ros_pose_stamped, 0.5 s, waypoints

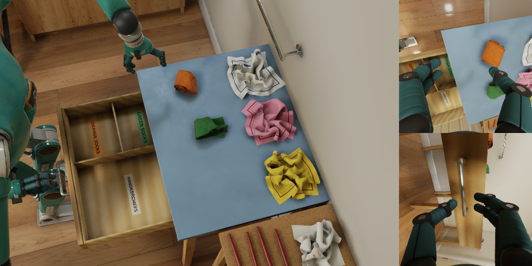R 134 -197 694, 99 1 -17, 17 -1 99, 30, tips 0 -24 145, 12 24 146, -12 23 146. L 536 59 894, 20 -5 -98, 96 -20 21, 89, tips 0 54 146, 12 -53 147, -12 -53 147. Base. Camera 426 -760 2180, 15 38 -91, 96 -26 5
right_pose: {position: {x: 0.1344, y: -0.1969, z: 0.6944}, orientation: {x: 0.542, y: 0.540, z: 0.461, w: 0.450}}
right_gripper: {position: 0.0304}
right_thumb: {thumb_x: 0.0000, thumb_y: -0.0242, thumb_z: 0.1452}
right_index: {index_x: 0.0115, index_y: 0.0235, index_z: 0.1462}
right_middle: {middle_x: -0.0115, middle_y: 0.0231, middle_z: 0.1461}
left_pose: {position: {x: 0.5361, y: 0.0594, z: 0.8936}, orientation: {x: 0.773, y: 0.626, z: 0.066, w: 0.082}}
left_gripper: {position: 0.0894}
left_thumb: {thumb_x: 0.0000, thumb_y: 0.0536, thumb_z: 0.1458}
left_index: {index_x: 0.0115, index_y: -0.0529, index_z: 0.1469}
left_middle: {middle_x: -0.0115, middle_y: -0.0528, middle_z: 0.1467}
base: {forward: 0.0000, left: 0.0000, turn_left: 0.000}

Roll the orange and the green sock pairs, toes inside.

right_pose: {position: {x: 0.1332, y: -0.2536, z: 0.7717}, orientation: {x: 0.496, y: 0.525, z: 0.508, w: 0.469}}
right_gripper: {position: 0.0303}
right_thumb: {thumb_x: 0.0000, thumb_y: -0.0240, thumb_z: 0.1453}
right_index: {index_x: 0.0115, index_y: 0.0242, index_z: 0.1460}
right_middle: {middle_x: -0.0115, middle_y: 0.0238, middle_z: 0.1462}
left_pose: {position: {x: 0.5365, y: 0.0591, z: 0.8940}, orientation: {x: 0.773, y: 0.626, z: 0.066, w: 0.082}}
left_gripper: {position: 0.0898}
left_thumb: {thumb_x: 0.0000, thumb_y: 0.0536, thumb_z: 0.1457}
left_index: {index_x: 0.0115, index_y: -0.0528, index_z: 0.1468}
left_middle: {middle_x: -0.0115, middle_y: -0.0529, middle_z: 0.1466}
